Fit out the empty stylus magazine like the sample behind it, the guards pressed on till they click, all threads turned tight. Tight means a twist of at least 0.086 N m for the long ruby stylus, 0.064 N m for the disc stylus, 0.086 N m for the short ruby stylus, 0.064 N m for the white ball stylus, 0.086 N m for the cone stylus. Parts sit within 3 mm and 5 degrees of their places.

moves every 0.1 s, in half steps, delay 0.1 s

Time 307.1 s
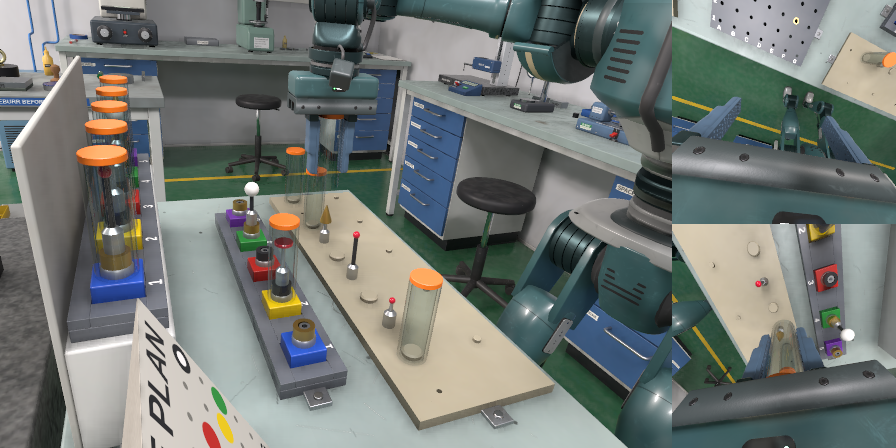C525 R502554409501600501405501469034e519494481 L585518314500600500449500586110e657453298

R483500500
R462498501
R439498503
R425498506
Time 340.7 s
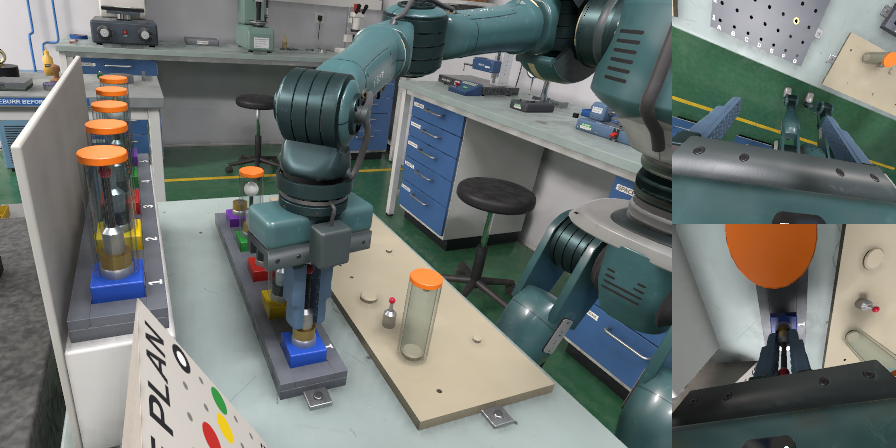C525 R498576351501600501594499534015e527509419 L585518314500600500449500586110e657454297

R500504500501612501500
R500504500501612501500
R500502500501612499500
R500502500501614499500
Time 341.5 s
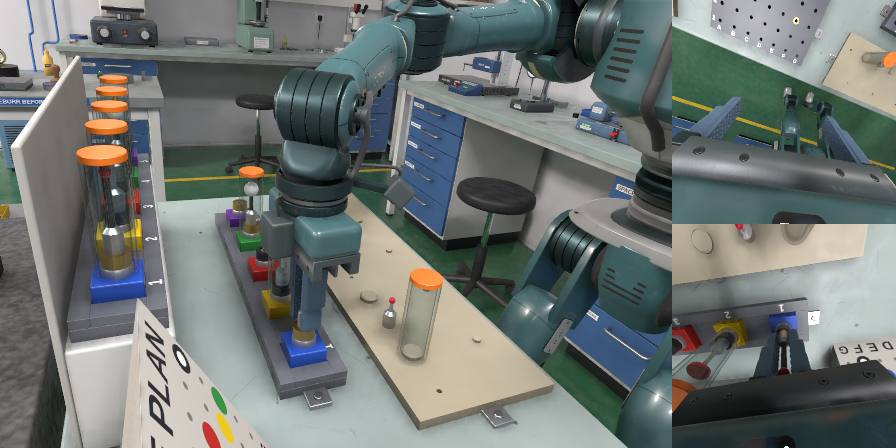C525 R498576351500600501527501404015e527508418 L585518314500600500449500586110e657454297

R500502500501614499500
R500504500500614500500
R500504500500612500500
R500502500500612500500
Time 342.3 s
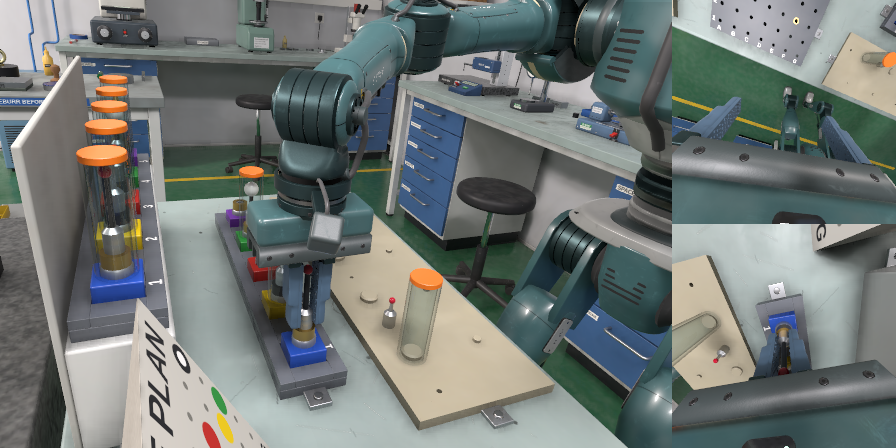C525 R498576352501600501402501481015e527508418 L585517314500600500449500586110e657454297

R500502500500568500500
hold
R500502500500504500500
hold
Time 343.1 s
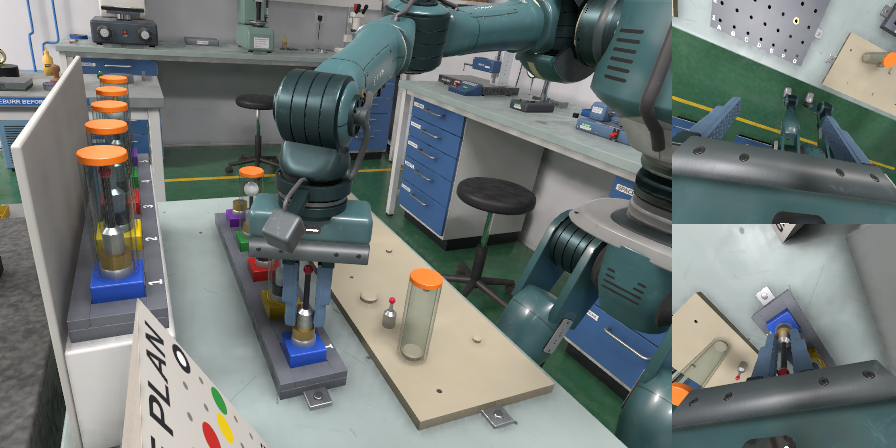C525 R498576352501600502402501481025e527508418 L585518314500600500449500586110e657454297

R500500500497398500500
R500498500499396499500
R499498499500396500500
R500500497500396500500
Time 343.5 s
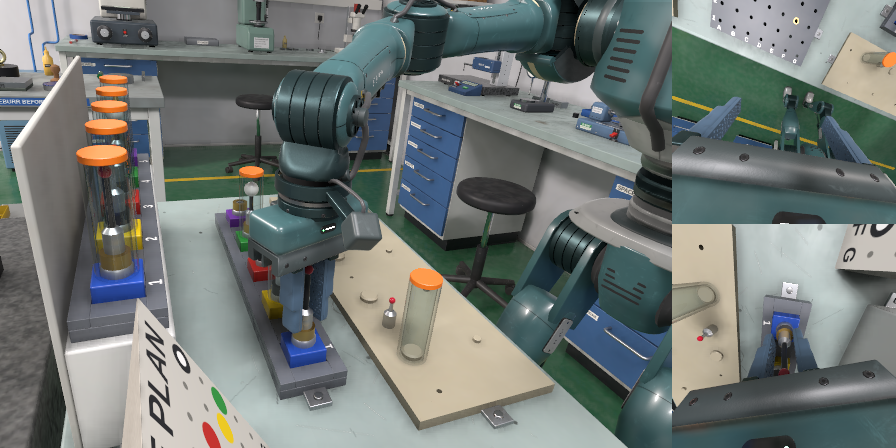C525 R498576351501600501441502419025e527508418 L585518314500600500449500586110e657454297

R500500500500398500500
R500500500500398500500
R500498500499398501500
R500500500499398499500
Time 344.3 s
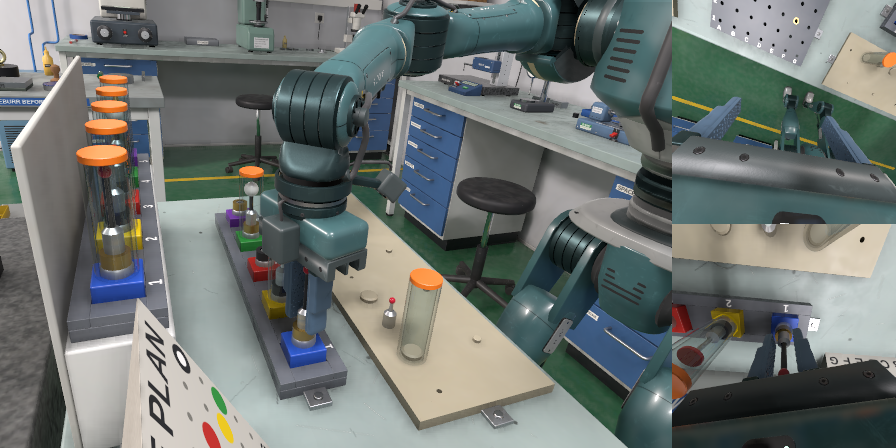C525 R498576351500600501577500437025e527508418 L585518314500600500449500586110e657454297

R499500501500398500500
R500500500500396500500
R500500500499396499500
R500500500499396499500
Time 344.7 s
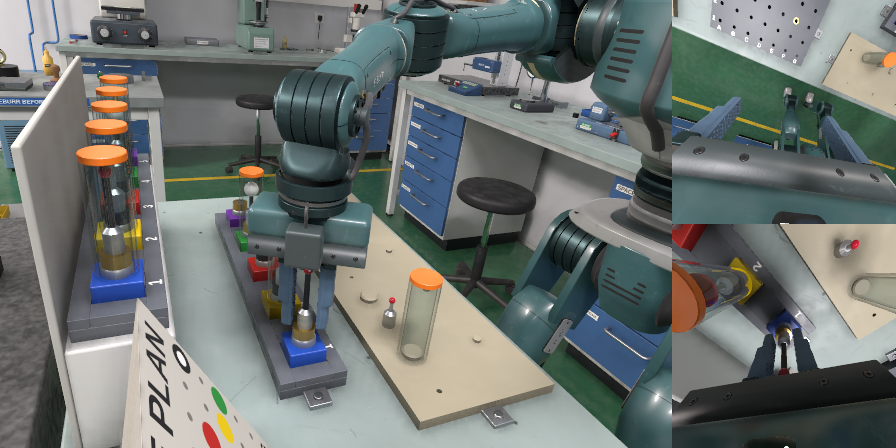C525 R498576352501600501600499507025e527508418 L585518314500600500449500586110e657454297

R500498500500396500500
R500498500500396500500
R500500500500404500484
R500500500500444500500
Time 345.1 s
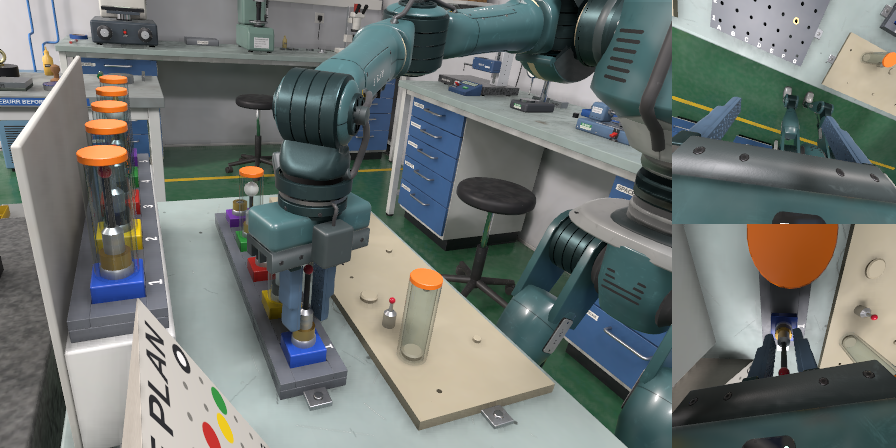C525 R498576352501600501569499572023e527508418 L585518314500600500449500586110e657454297

R500500500500492500500
R500500500500546500500
R500500500500588500500
R500502500500606500500
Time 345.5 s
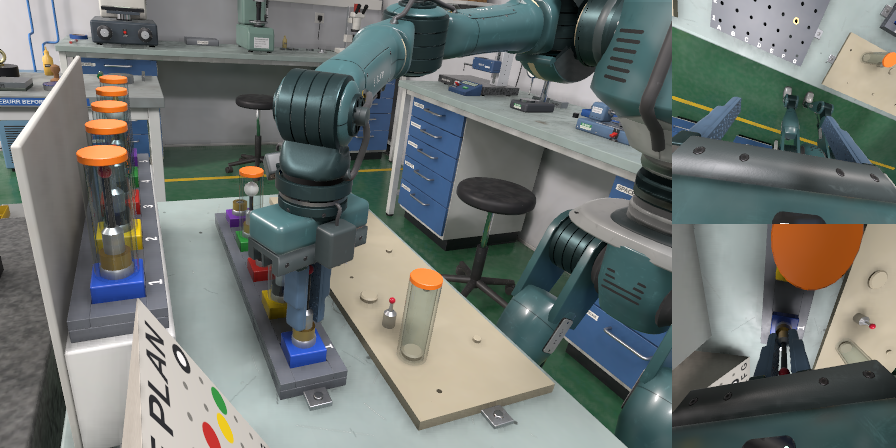C525 R498576351501600501585499553015e527509418 L585518314500600500449500586110e657454297

R500502500500610500500
R500502500500610500500
R500502500500612500500
R500502500500612500500
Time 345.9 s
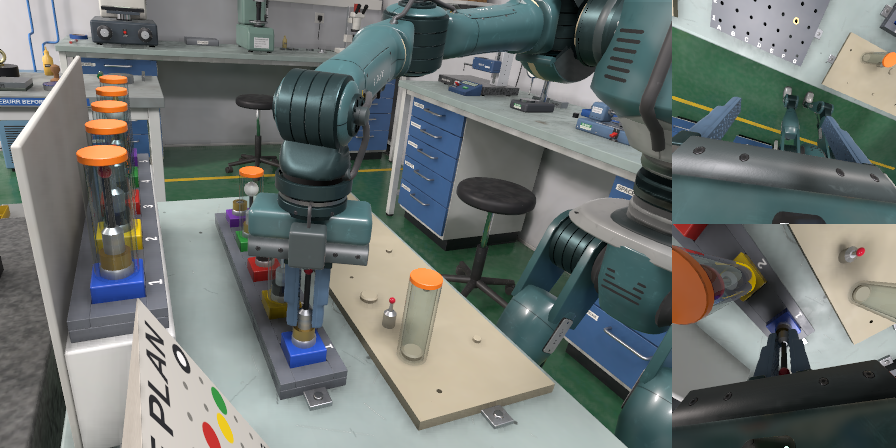C525 R498576351501600501597500476015e527509419 L585518314500600500449500586110e657454297

R500502500501610499500
R500502500501608499500
R500504500501610501500
R500504500501610501500
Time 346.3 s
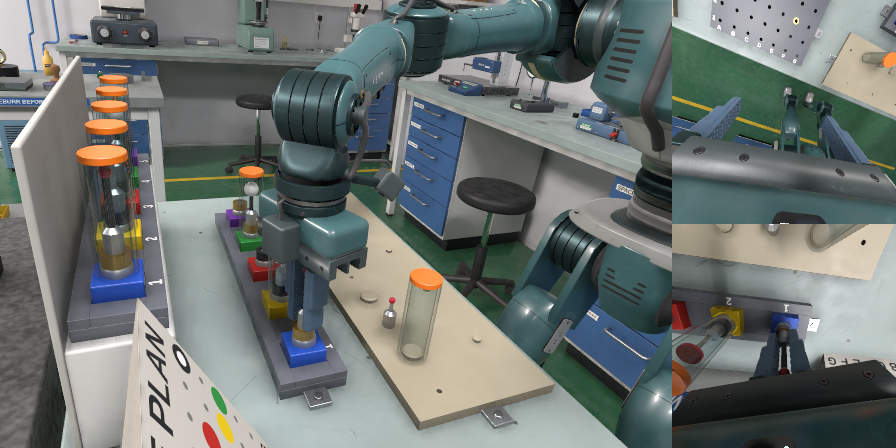C525 R498576351500600501550501413015e527509418 L585518314500600500449500586110e657454297

R500502500500610500500
R500502500501610499500e501496496
R500502500500612500500
R500502500500612500500
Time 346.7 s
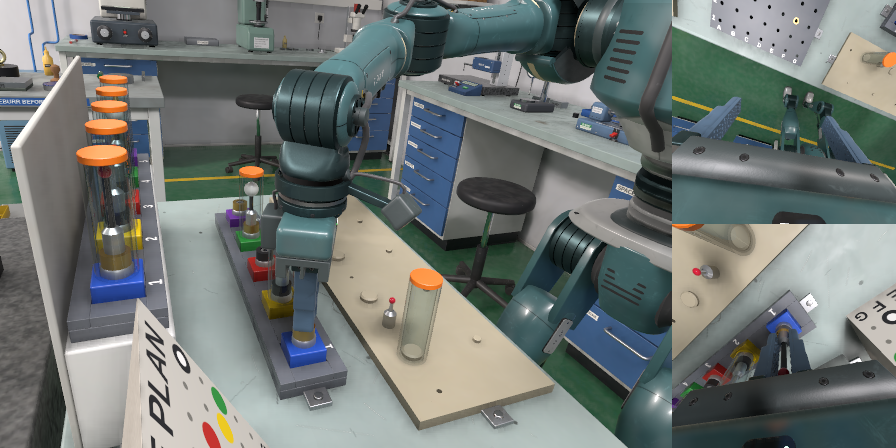C525 R498576352500600501473501404015e527508418 L585518314500600500449500586110e657454297

R500502500500612500500
R500502500501610499500
R500502500500604500500
R500502500500566500500
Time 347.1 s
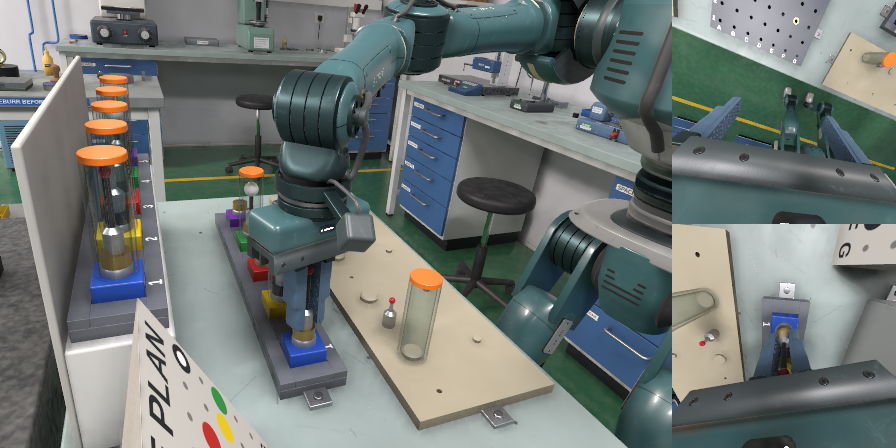C525 R498576351501600501413501451015e527508418 L585517314500600500449500586110e657454297

R500502500500528500500
hold
hold
R500502500501500499514
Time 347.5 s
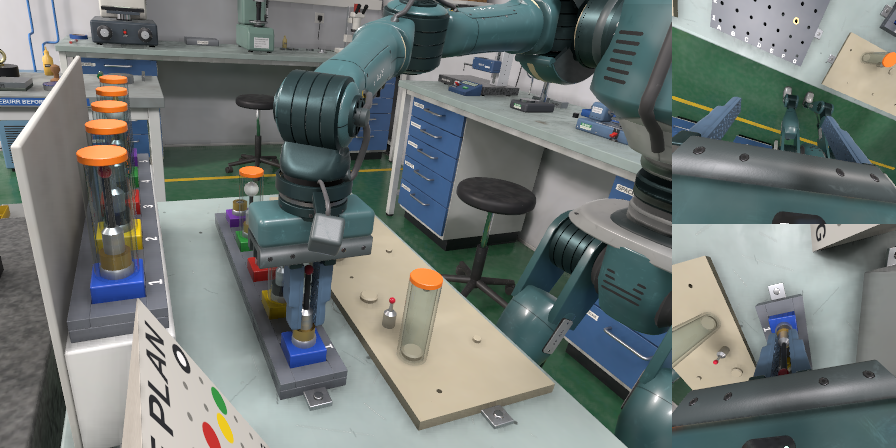C525 R498576352500600501407501462015e527508419 L585518314500600500449500586110e657454297

hold
R500500500500500500500
hold
hold
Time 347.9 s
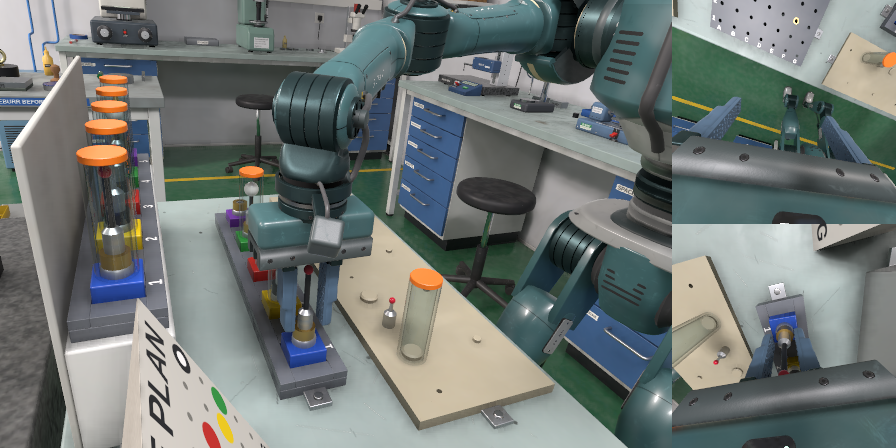C525 R498576352501600501407501462029e527508418 L585518314500600500449500586110e657454297

hold
R500474500
R500446500500500500526
R500416500
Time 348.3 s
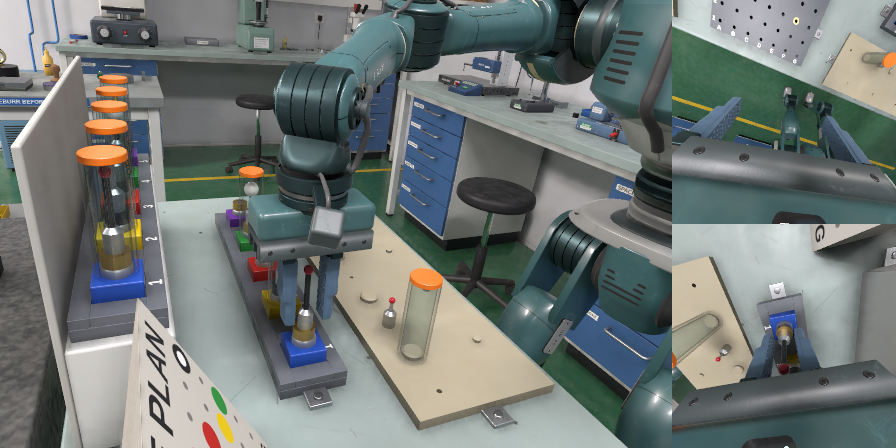C525 R498571351501600501407501462029e526505419 L585518314500600500449500586110e657454297

R503404500
R513410502500498500500
R527432505500496500500
R555470508500494500500
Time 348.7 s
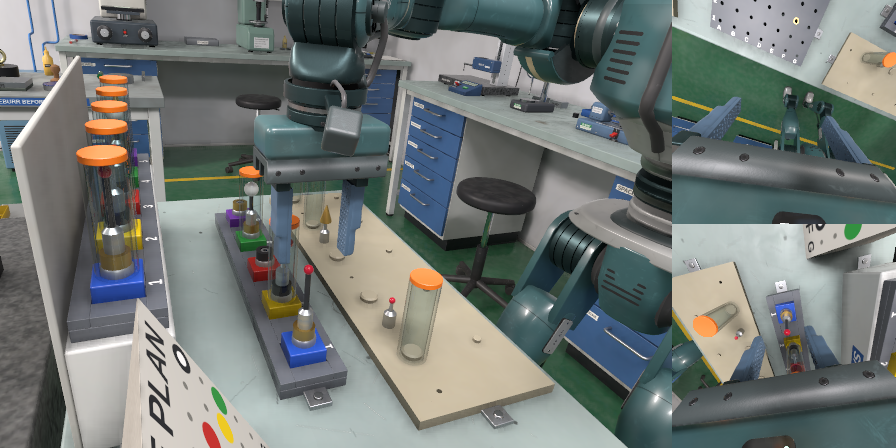C525 R501553352500600501408501461055e525495422 L585518314500600500449500586110e657454297

R582506510501490499500
R599528513501488499500
R599534513500488500500e491498520
R585530512500490500500e494500514
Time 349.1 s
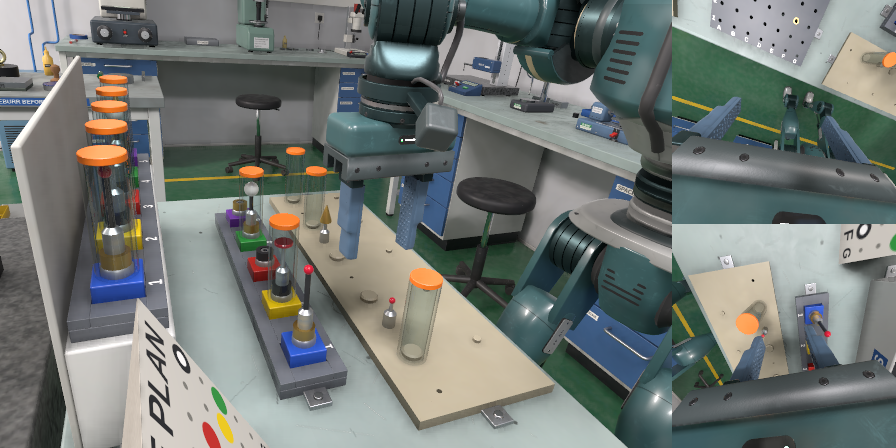C525 R520556354500600501411500454055e522494428 L585518314500600500449500586110e657454297

R565522509501492499500
R535512505
R513506502
hold
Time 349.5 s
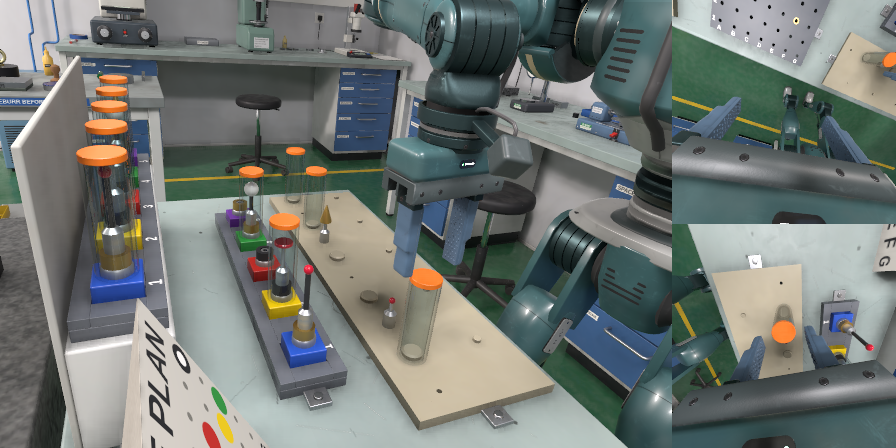C525 R528559356500600502413501451055e522495428 L585518314500600500449500586110e657454297

hold
R499526499
R501554499
R500580500
R500590500
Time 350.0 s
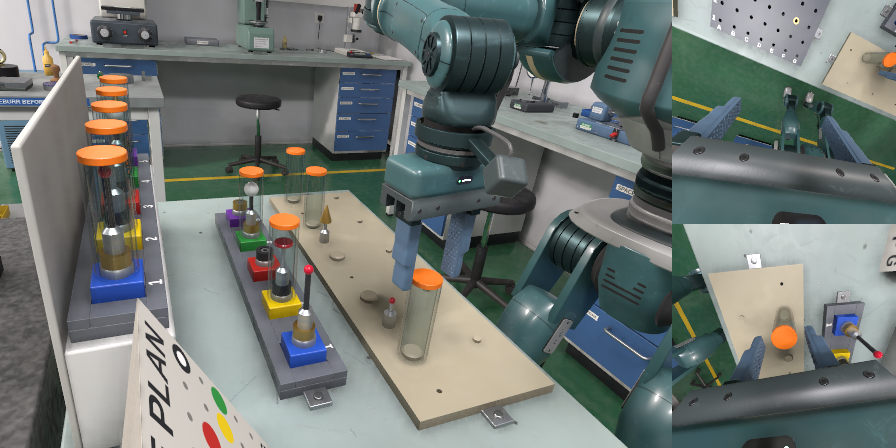C525 R529567355500600502413501451055e522500427 L585518314500600500449500586110e657454297

R500582500
R500560500499500501476
R500534500
R500514500
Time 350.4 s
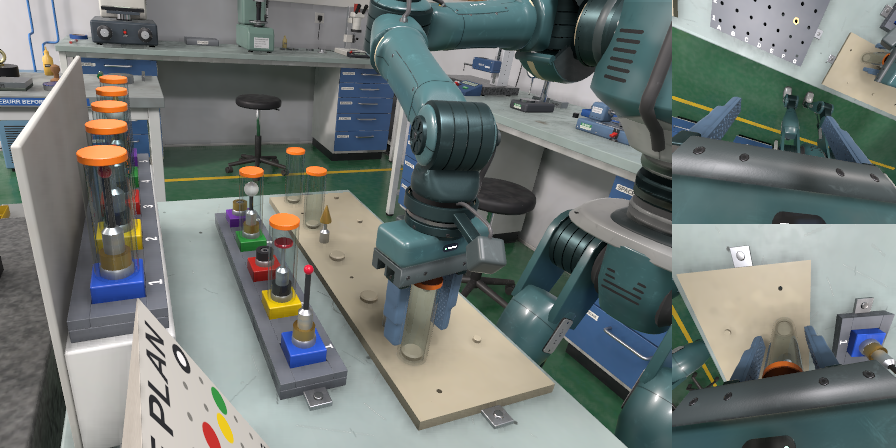C525 R528582356500600502413501451050e523507426 L585518314500600500449500586110e657454297

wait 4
R500500500500500500496
hold
hold
R497478500
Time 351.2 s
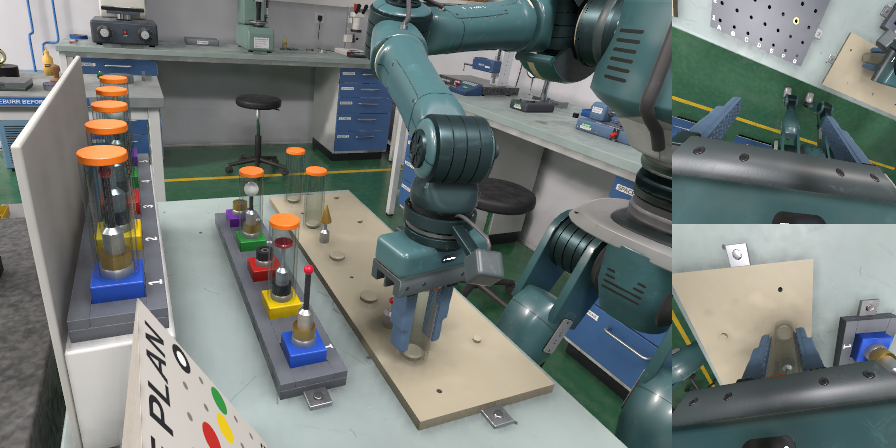C525 R528583356500600502413500451034e523508426 L585518314500600500449500586110e657454297

R493454498
R487428498
R483414497
R480406497
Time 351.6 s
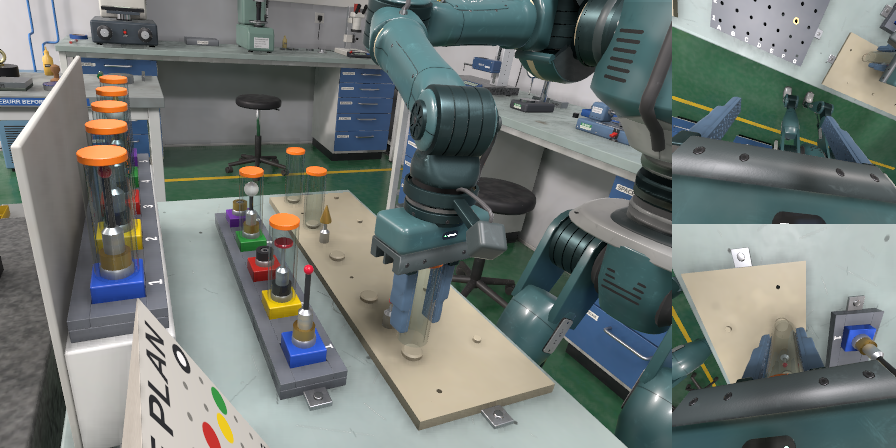C525 R527572355500600501413500451034e522501428 L585518314500600500449500586110e657454297

R479410498
R482424498
R487444498
R494470500
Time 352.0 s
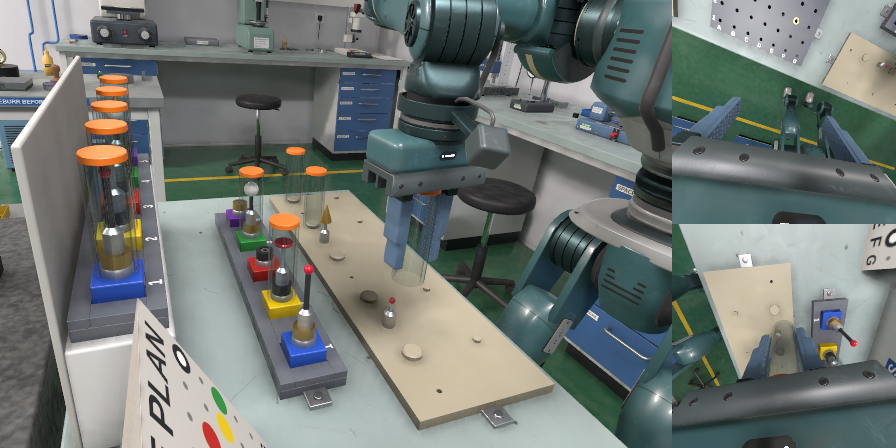C525 R523555355500600501413501451034e522493428 L585518314500600500449500586110e657454297

R499490499
R500500500
hold
R496500499
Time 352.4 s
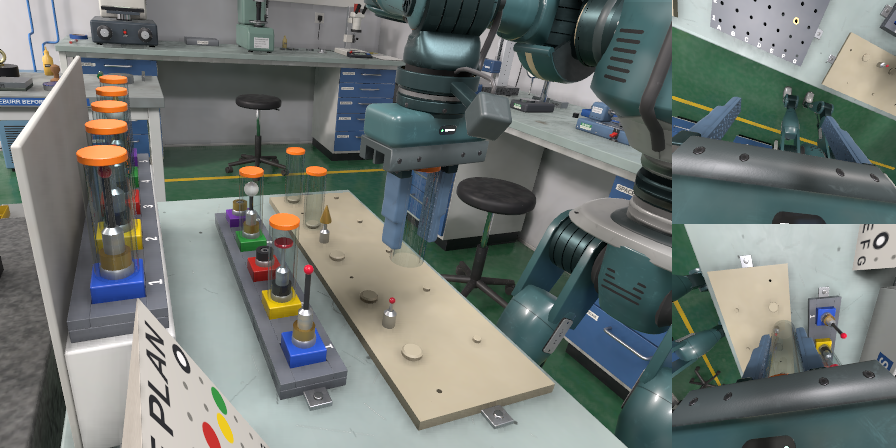C525 R522552355500600501413501451034e522492428 L585518314500600500449500586110e657454297

R475500497
R449498494
R421496490
R405496486
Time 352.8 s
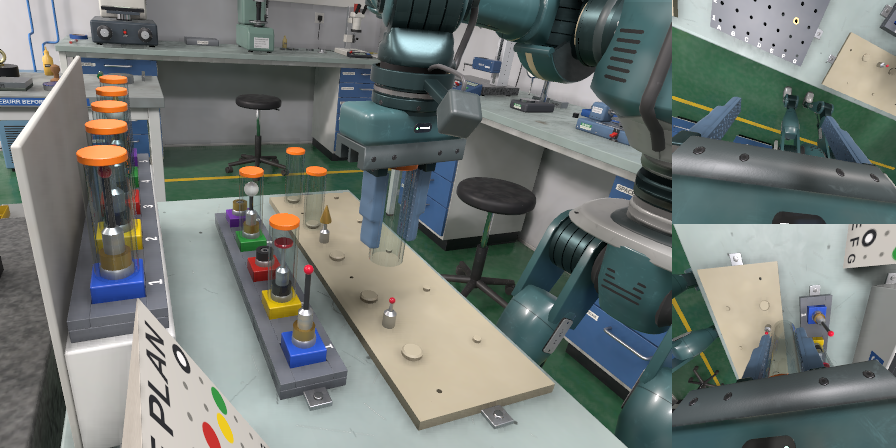C525 R512552353500600502413501451034e523493426 L585518314500600500449500586110e657454297

R412496488
R434496492
R462498495
hold
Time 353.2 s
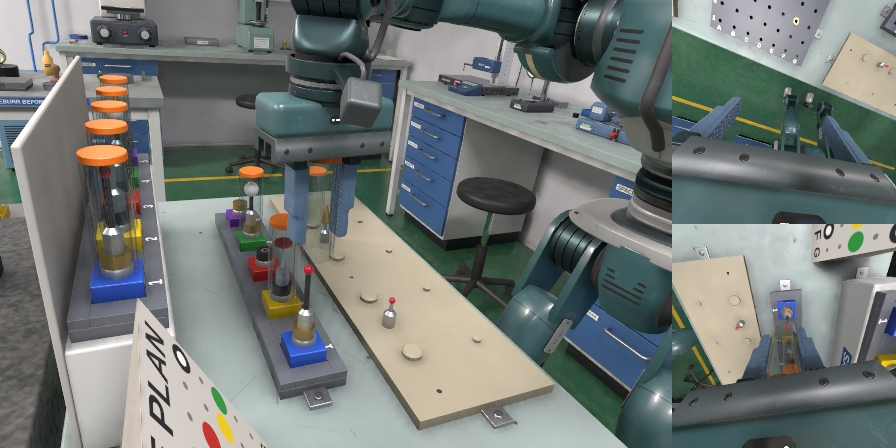C525 R498551352501600501413501451034e526494420 L585518314500600500449500586110e657454297

hold
hold
R500520500499500499500
R500544500
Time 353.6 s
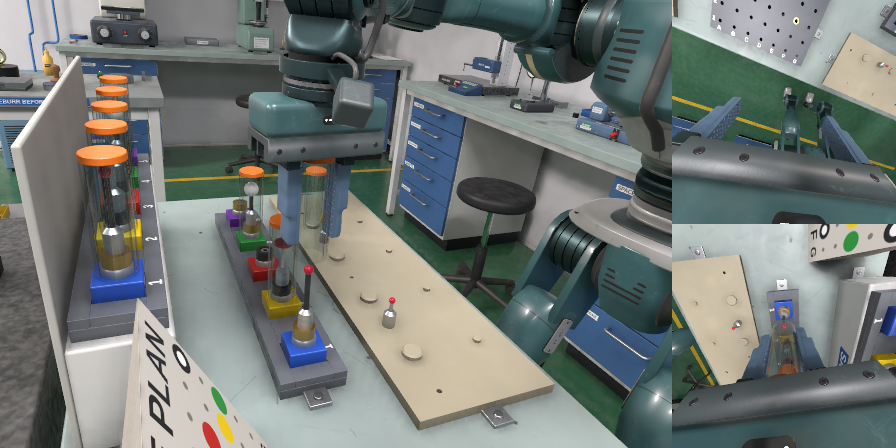C525 R498552351500600501413501451034e526495420 L585518314500600500449500586110e657454297

R499570501
R499582501
R500582500
R501570499
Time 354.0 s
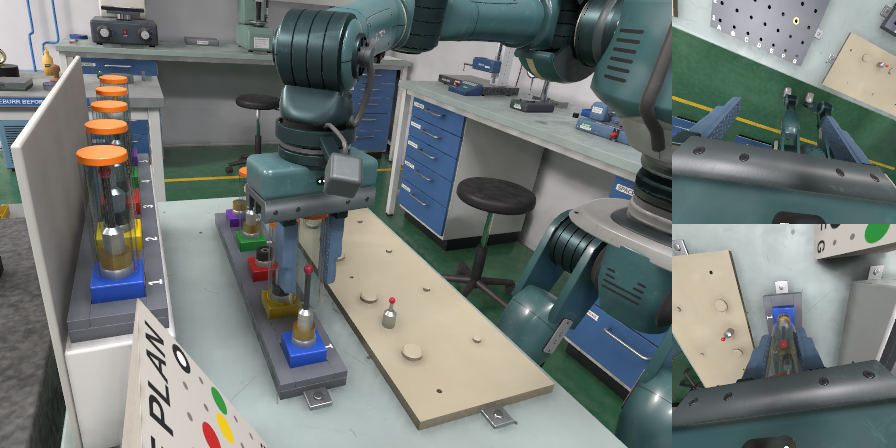C525 R498568352501600501413501451034e526504419 L585518314500600500449500586110e657454297

R501550499
R500530500
R500514500
hold
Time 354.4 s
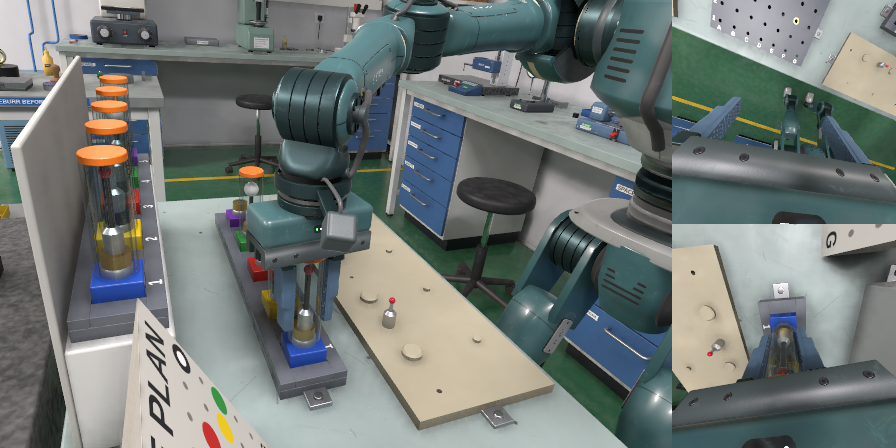C525 R498576351501600501413501451034e527508418 L585518314500600500449500586110e657454297

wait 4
R500498500
hold
hold
hold
R500508500
R500518500
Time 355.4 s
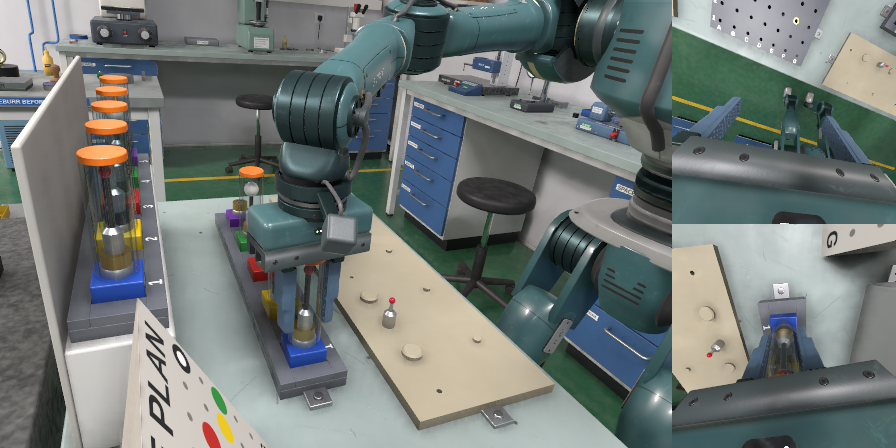C525 R498576351501600501413501451034e527508418 L585518314500600500449500586110e657454297

R500524500
R500532500
R500540500
R499544501
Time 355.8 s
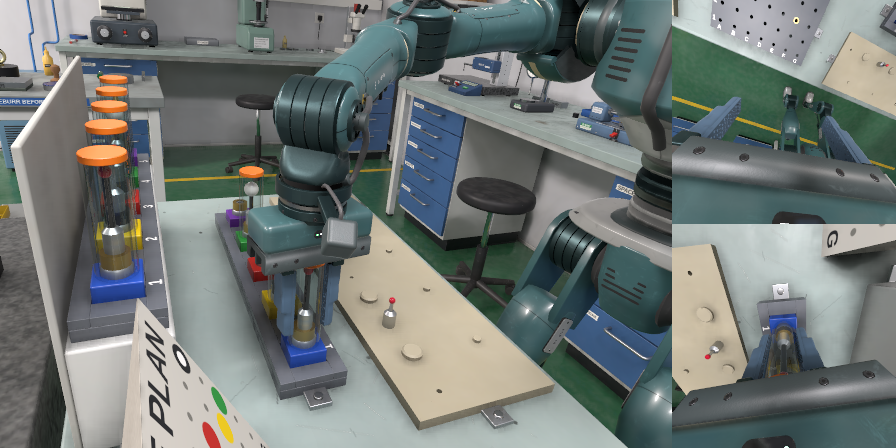C525 R498577351500600501413501451034e528509417 L585517315500600500449500586110e657454297

R499544501
hold
hold
R500528500
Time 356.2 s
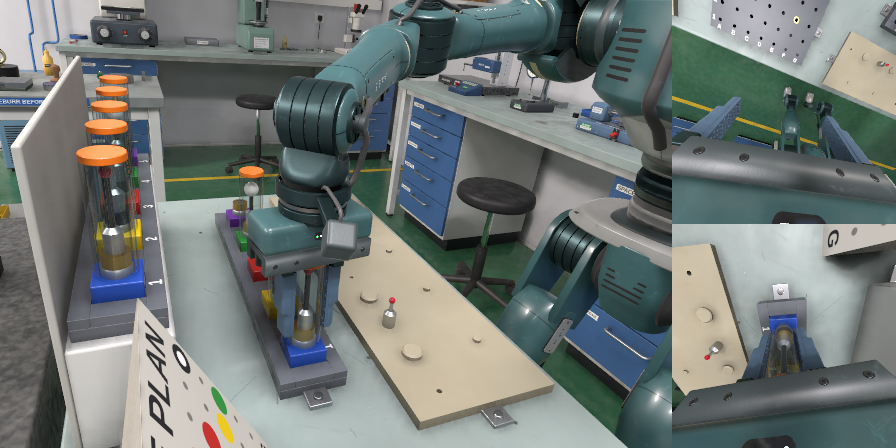C525 R498577351500600500413501451034e528509417 L585517315500600500449500586110e657454297

R500514500
R500500500
R500488500
R500486500
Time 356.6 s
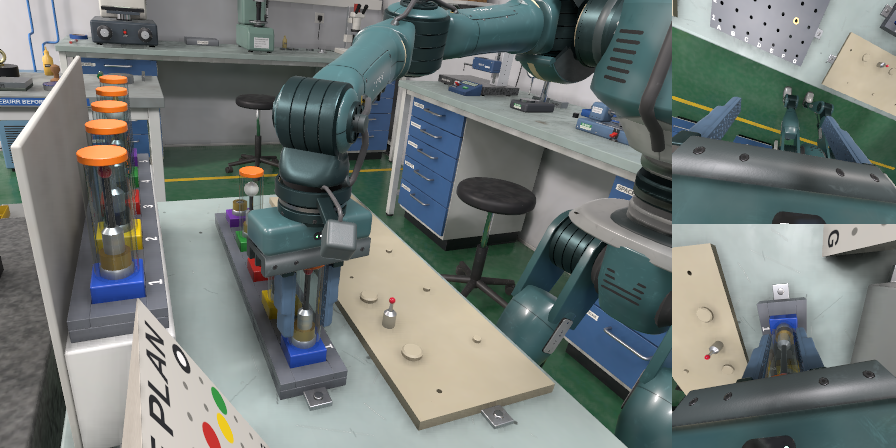C525 R498577351501600501413501451034e527508418 L584518314500600500449500586110e657454297

R500488500
hold
hold
R500506500
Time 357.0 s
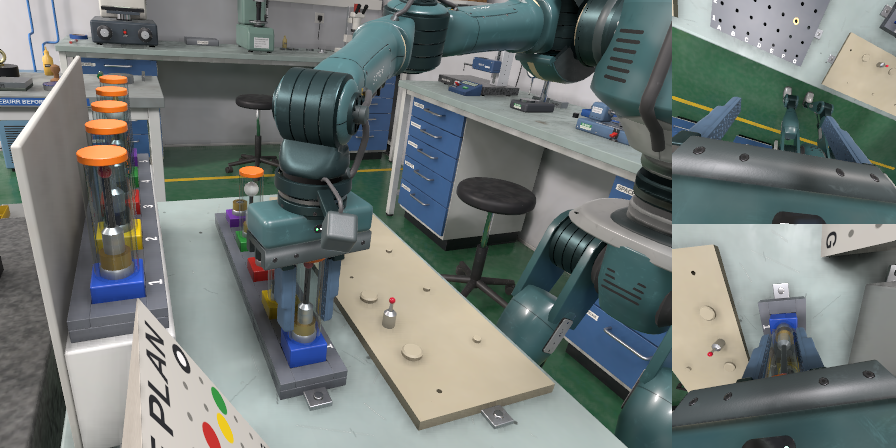C525 R498576351501600501413501451034e527507418 L585517314500600500449500586110e657454297

R500510500
R500508500
R500502500500500500512
hold
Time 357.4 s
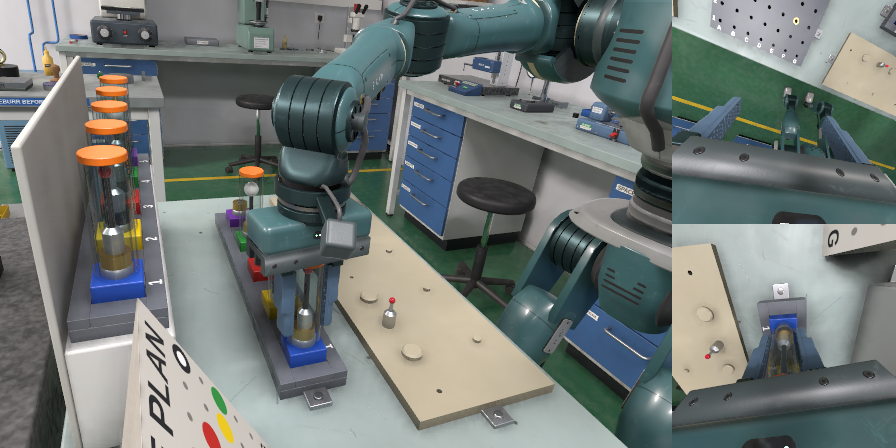C525 R498577351501600501413501451037e527508418 L585517314500600500449500586110e657454297

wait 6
R500502500
hold
hold
hold
